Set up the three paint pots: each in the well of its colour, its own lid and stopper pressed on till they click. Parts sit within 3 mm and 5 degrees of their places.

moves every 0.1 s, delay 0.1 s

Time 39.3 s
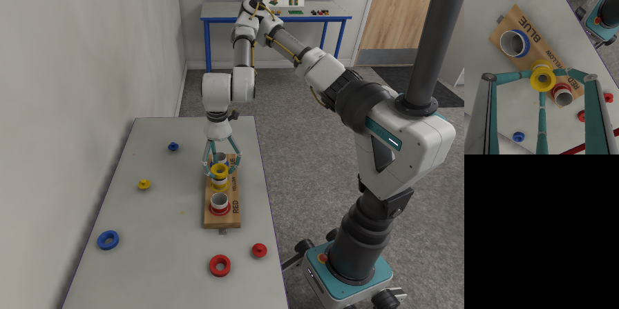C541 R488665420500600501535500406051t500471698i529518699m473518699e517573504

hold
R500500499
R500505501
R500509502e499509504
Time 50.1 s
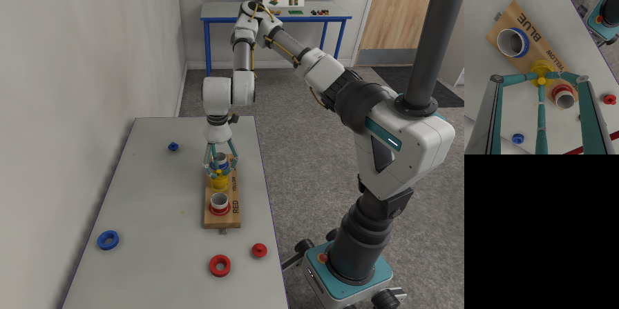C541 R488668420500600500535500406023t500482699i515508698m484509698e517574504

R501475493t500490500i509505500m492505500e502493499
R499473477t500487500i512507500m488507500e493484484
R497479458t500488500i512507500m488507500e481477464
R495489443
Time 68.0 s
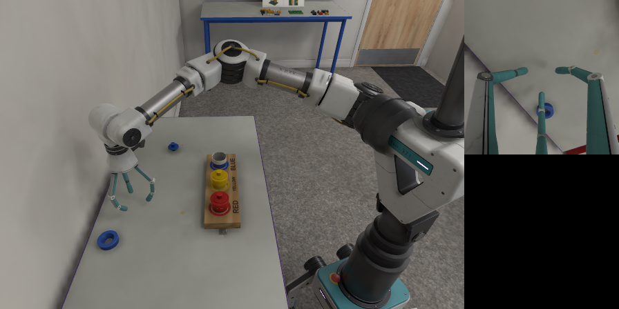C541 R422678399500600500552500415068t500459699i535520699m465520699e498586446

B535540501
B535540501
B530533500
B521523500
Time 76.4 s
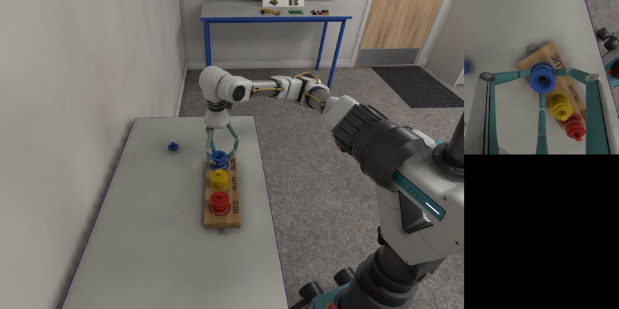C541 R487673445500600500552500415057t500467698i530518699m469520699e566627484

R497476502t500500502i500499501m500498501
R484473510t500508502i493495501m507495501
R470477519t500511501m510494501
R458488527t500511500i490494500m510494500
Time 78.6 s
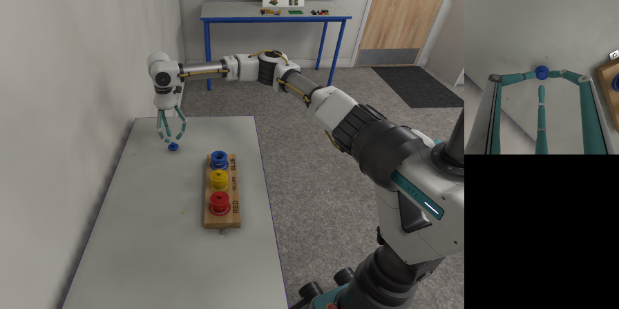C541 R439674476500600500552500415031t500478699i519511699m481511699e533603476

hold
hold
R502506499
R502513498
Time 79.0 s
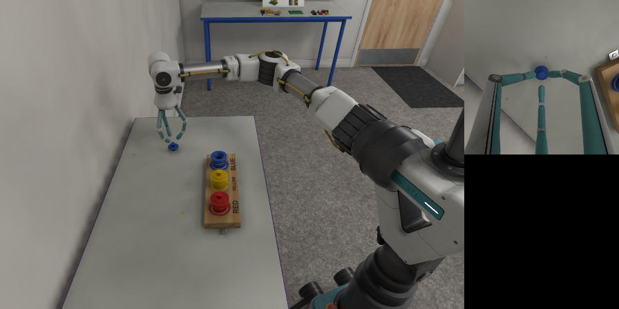C541 R440674476500600500552500415031t500478699i519511699m481511699e533603476

R502519499
R502519499t500502500i498499500m502499500
R502514499t500504500i496498500m504498500
R502508499t500504500
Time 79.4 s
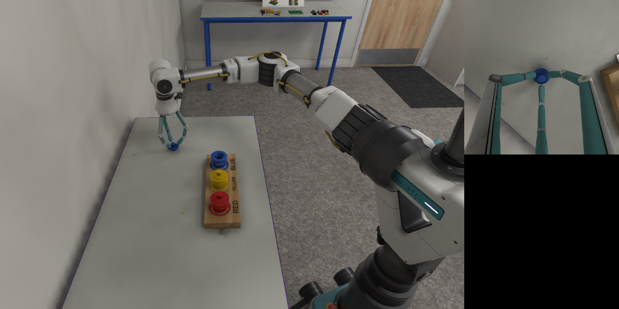C541 R440681475500600500552500415028t500480699i518510699m482510699e533604476

Rt500504500i496498500m504498500
Rt500504500i496498500m504498500
Rt500504500i496498500m504498500
Rt500504500i496498500m504498500
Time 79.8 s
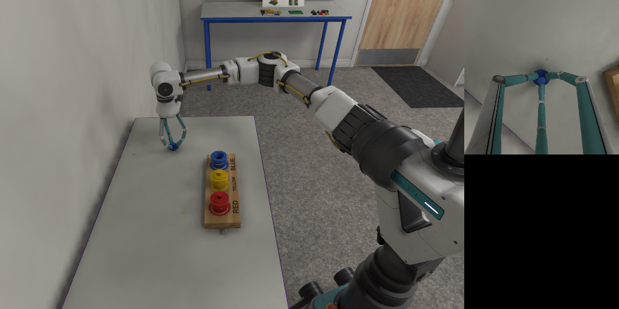C541 R440683475500600500552500415017t500485699i513508699m487508699e533604476

Rt500499500i496498500m499500500
R502497499t500503499i497498499m504497499
R504487497t500510496i490494495m512493495
R509476494t500513496i487492494m516491494
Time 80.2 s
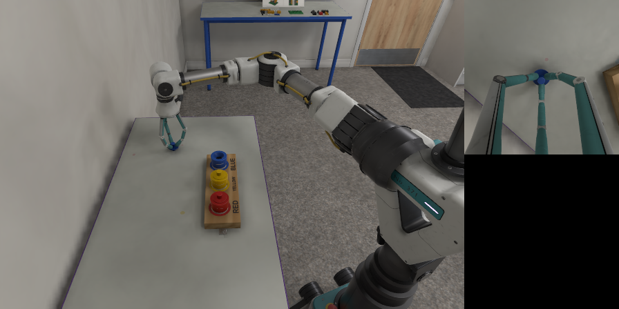C541 R440683475500600500552500415015t500485699i511507700m487507700e533604476

R521467487t500511496
R533465479m514491494
R543469473
R548473469t500512496i485491494m516490493e529523511
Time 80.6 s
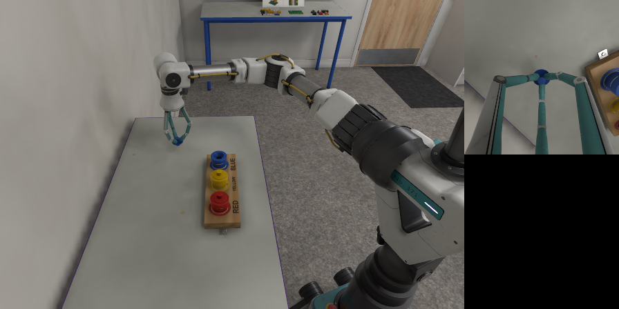C541 R447672470499600500552500415012t500488699i510506699m489507699e539608479

R550478468t500513495i483490492m518489492e529521509
R551480467t500515495i481489492m520487491e526518507
R551482467m519487491e524519505
R551483467e523518504
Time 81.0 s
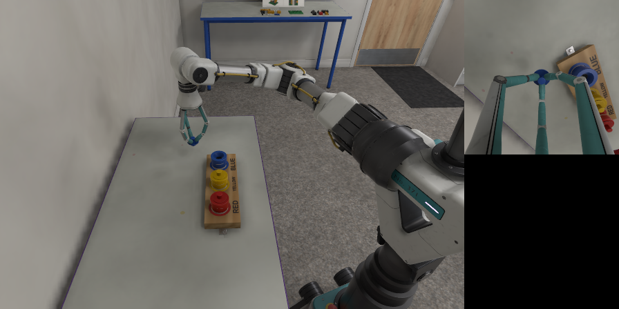C541 R463665461499600501552501415012t500488698i510506699m490507699e550616483

R550486467e524515504
R548490468e523509504
R540498474e520506503
R528505481
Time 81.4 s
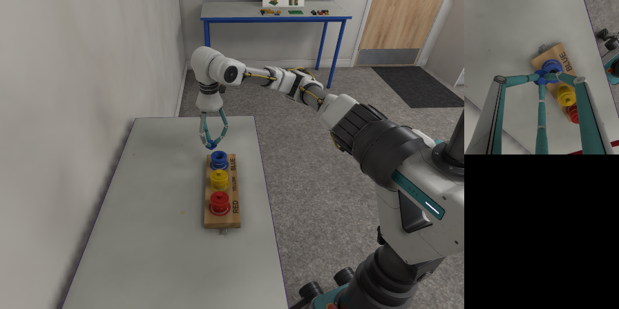C541 R482660448499600501552501415012t500488698i510506699m489507699e559622484

R515506490
R507504495t500510497i488492495m513491494
hold
Rt500510497
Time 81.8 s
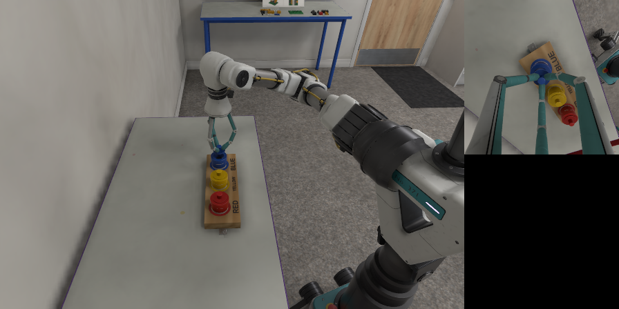C541 R487662445500600500552501415012t500488699i510506699m489507699e563624484

hold
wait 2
R500498500
hold
hold
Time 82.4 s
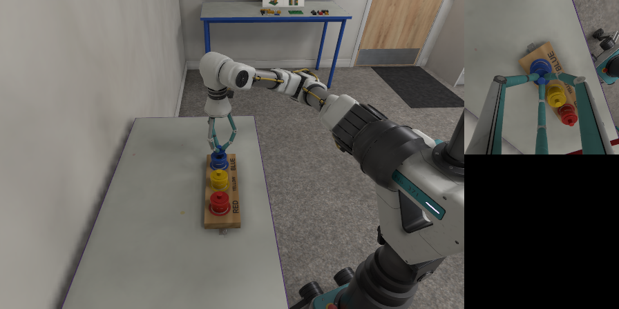C541 R488662444500600500552500415012t500487699i510506699m489507699e563624484

hold
R500501500
R499504500
R500506500
R501507500
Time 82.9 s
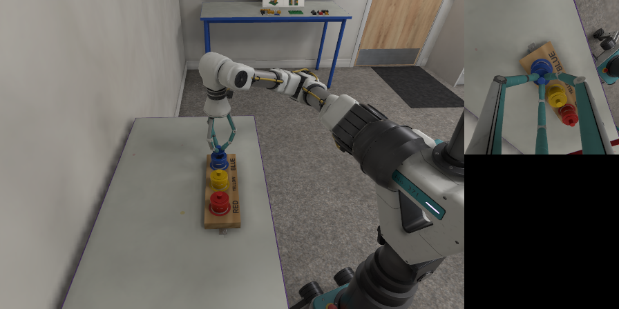C541 R487662445500600500552500415012t500487699i510506699m489507699e563624484

R501509499
R501511499
R501512499
R502512500
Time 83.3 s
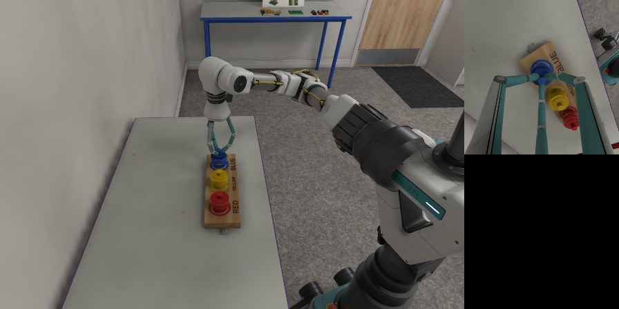C541 R487667445500600500552500415012t500487699i510506699m489507699e564625484

R501510500
R501511499t500512496i485491494m515489494
R501512499t500514495i483490493m517489493
Rt500515494i481489492m519488492
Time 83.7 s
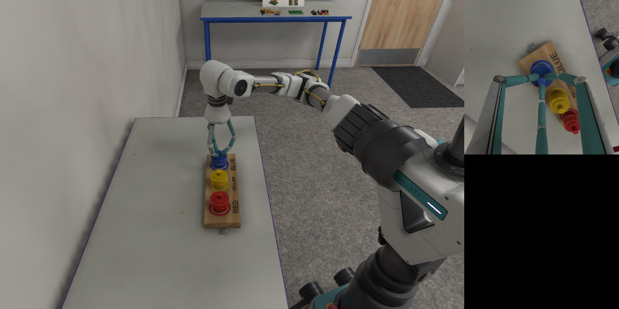C541 R487668445499600501552501415012t500488698i510506698m490507698e565625484

R501510500t500515495
hold
hold
R501506500t500508498i490494497m510494497
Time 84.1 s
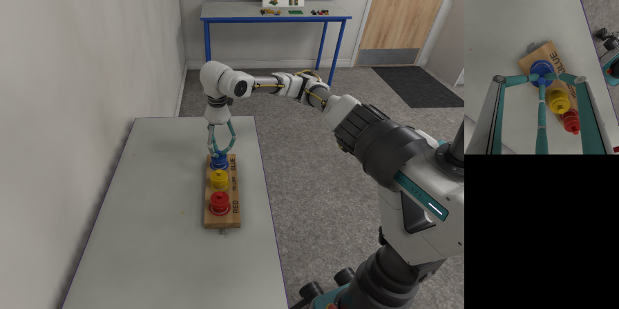C541 R487669445499600500552501415011t500488698i510506697m490507698e565625484

R501502500t500499500i500499500m500499500
R501501500i501500500m499500500
R501499500t500498500i501501500m499500500
Rt500498500i502501500m498501500
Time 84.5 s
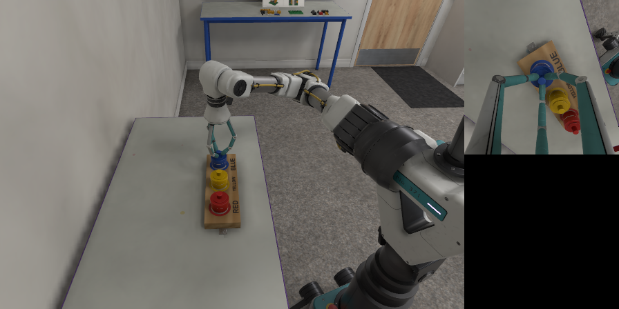C541 R487669445500600500552500415014t500487698i512507698m489508698e564625484

R501498499t500497500i502501500m497501500
Rt500490501i509505501m490505501
R502495499t500494501i507503501m492503501
R503487499t500490501i509505501m490505501
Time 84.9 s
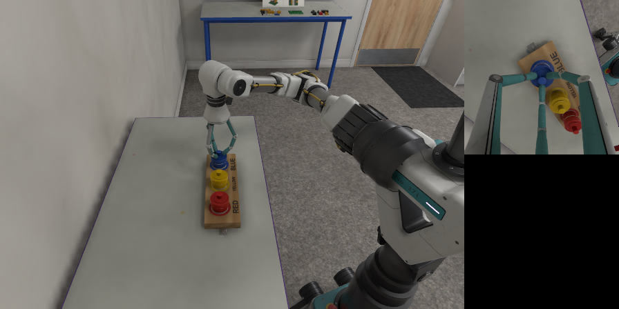C541 R487668445500600500552500415028t500479698i517510698m483511698e564625484

R504476499t500489501i510506501m489505501e497495501
R508464499t500484501i513508501m487507501e497488502
R513455500t500484501i514508501m487508501e500480504
R518451500t500490500i509505500
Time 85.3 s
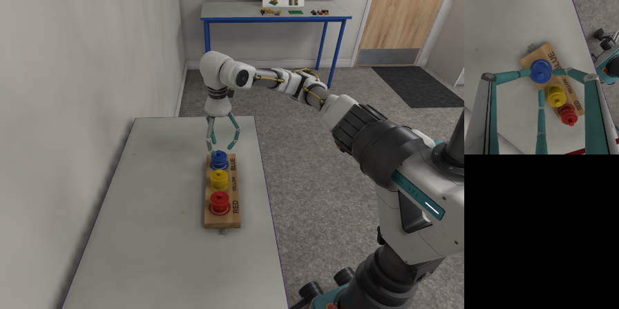C541 R488660445500600500552500415060t500463700i531518699m469518699e563624485

R519453500
R517462499e512467504
R514474500500499500500e514473504
R509485500e509485502
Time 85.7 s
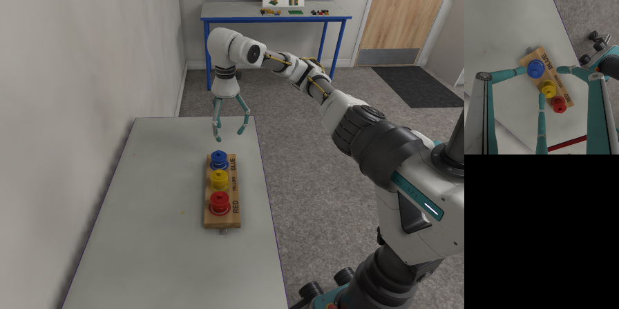C541 R494645445500600500552500415074t500456700i538522699m462522700e565614486

Re505494501
hold
R501499499
hold
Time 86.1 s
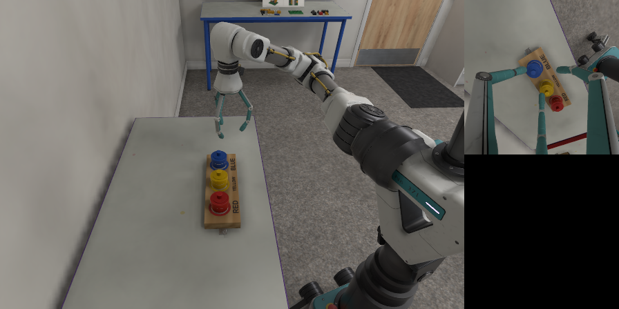C541 R495642445500600500553500415075t500456700i538522699m462522700e567610487

hold
hold
hold
hold
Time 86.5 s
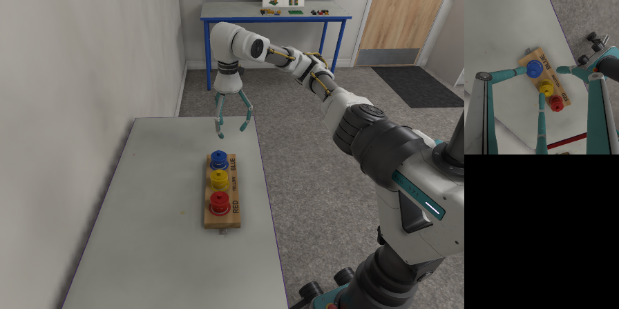C541 R495642445500600500553500415075t500456700i538522699m462522700e567610487

hold
hold
hold
hold
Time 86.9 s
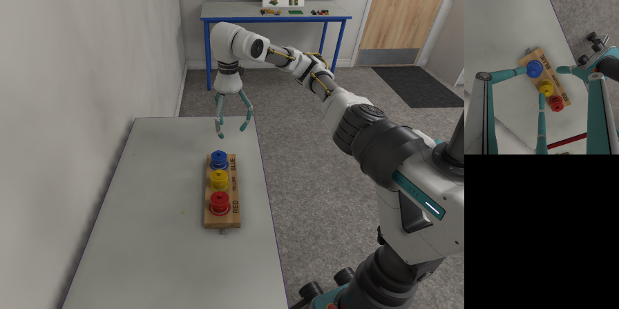C541 R495642445500600500553500415075t500456700i538522699m462522700e567610487

done
